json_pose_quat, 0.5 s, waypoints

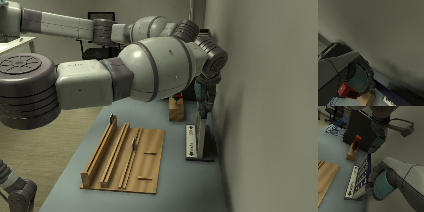R 899 64 1010, 0 -1 -100, 32 95 -1, 19, tips 21 38 153, 30 78 154, 6 77 155. L 906 282 1010, 0 1 -100, -55 -83 -1, 17, tips 22 -40 153, 30 -76 154, 5 -77 154. Base. Camera 808 -720 1433, -7 88 -47, 100 8 0
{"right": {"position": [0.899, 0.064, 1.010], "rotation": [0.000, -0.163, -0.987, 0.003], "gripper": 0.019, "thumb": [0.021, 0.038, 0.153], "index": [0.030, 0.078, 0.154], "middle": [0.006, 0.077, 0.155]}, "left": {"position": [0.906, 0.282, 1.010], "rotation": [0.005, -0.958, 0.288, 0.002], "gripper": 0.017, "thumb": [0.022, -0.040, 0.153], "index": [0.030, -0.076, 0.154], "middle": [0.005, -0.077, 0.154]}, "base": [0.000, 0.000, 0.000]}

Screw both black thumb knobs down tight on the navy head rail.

{"right": {"position": [0.899, 0.068, 1.011], "rotation": [-0.001, -0.468, -0.883, 0.001], "gripper": 0.003, "thumb": [0.022, 0.048, 0.151], "index": [0.029, 0.074, 0.153], "middle": [0.006, 0.074, 0.154]}, "left": {"position": [0.904, 0.283, 1.011], "rotation": [0.001, -0.815, 0.579, -0.001], "gripper": 0.002, "thumb": [0.022, -0.049, 0.150], "index": [0.029, -0.071, 0.153], "middle": [0.006, -0.074, 0.153]}}
